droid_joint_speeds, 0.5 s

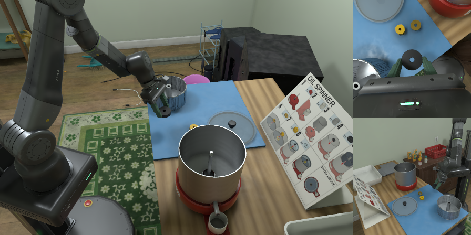R joints -71 40 104 -38 37 -72, 342 394 947, 38 -4 -92, -12 -99 0, 54. Torso joints 505. Base. Camera 649 -356 1688, -22 68 -70, 95 31 -1

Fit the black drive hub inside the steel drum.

[0.30, -0.32, -0.13, 0.27, 0.35, -0.46, 0.60, 0.000, 0.000, 0.000, 0.000]
